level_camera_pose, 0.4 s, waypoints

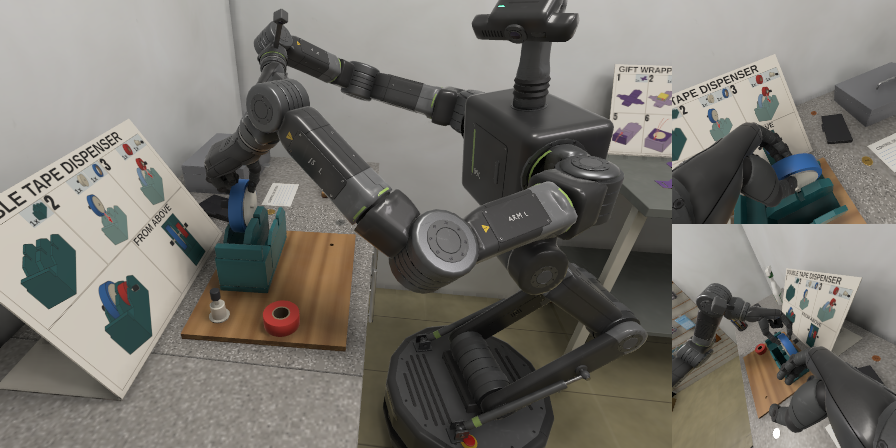R -95 265 855, 64 58 -51, -72 20 -67, 35, tips 15 22 125, 24 72 126, 6 72 125, -10 40 66, -21 39 60. L -178 343 674, 3 94 34, 99 0 -10, 22, tips 15 -27 124, 23 -63 125, 6 -65 125, -10 -43 56, -22 -42 51. Base. Camera 513, 0 53 85, 100 -1 0
R476566464564558449428520433035t500500500i500500500m500500500r500500500l500500500 L456586419503594534599500490022t500500500i500500500m500500500r500500500l500500500 B500500500

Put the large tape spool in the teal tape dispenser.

L456593418504594534599500490008t502480494i499509497m499510496l501501501
